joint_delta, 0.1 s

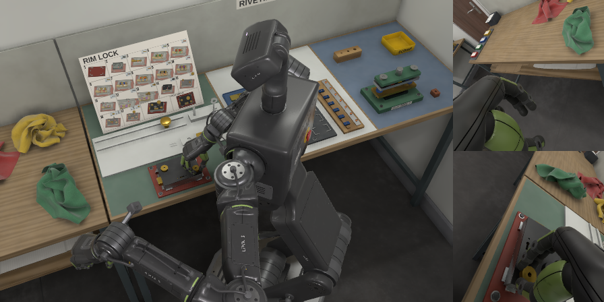R joints 28 35 -70 136 15 -81 45, 290 -25 872, -1 1 -100, 80 60 0, 13, tips 16 33 123, 24 56 125, 6 65 126, -10 43 56, -22 42 51. L joints 87 118 -74 123 95 -64 6, 299 485 1101, 0 -1 -100, -100 0 0, 36, tips 15 -21 125, 24 -72 126, 6 -72 126, -10 -40 66, -22 -39 60. Torso joints 469. Base. Camera -233 861 2169, 27 -59 -76, -92 -39 -2

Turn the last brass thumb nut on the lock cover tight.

R429390503490299286674487t499516494i498492497m499483493r499500501l500500500 L500500501502499499503501i500500500m500500500r500500500l500500500 B500500500
